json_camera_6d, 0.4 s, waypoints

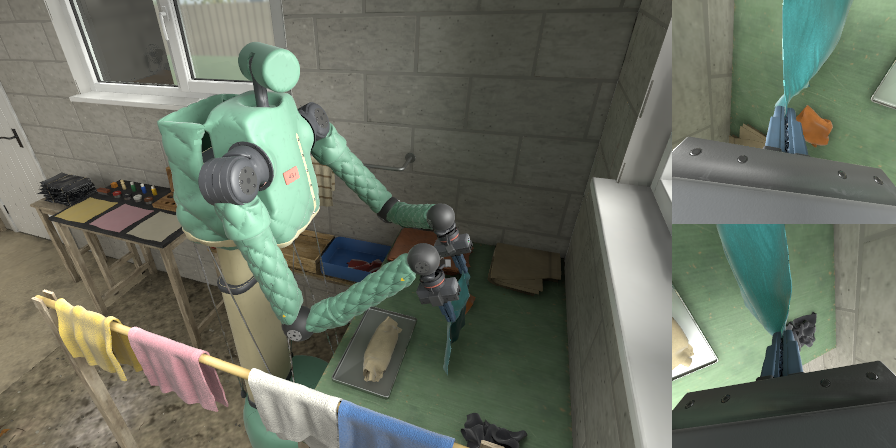R 334 270 1197, 45 83 32, 80 -22 -55, 2. L 426 152 1378, 44 84 32, -81 22 55, 2. Base. Camera 1974, -6 -85 -53
{"right": {"position": [0.334, 0.270, 1.197], "rotation": [0.388, -0.508, 0.769, 0.805, -0.219, -0.551], "gripper": 0.002}, "left": {"position": [0.426, 0.152, 1.378], "rotation": [-0.391, 0.506, -0.769, -0.806, 0.216, 0.551], "gripper": 0.002}, "base": [0.000, 0.000, 0.000]}

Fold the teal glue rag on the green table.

{"right": {"position": [0.329, 0.266, 1.196], "rotation": [0.393, -0.509, 0.766, 0.800, -0.222, -0.557], "gripper": 0.004}, "left": {"position": [0.422, 0.147, 1.376], "rotation": [-0.391, 0.508, -0.767, -0.802, 0.221, 0.555], "gripper": 0.004}, "base": [0.000, 0.000, 0.000]}
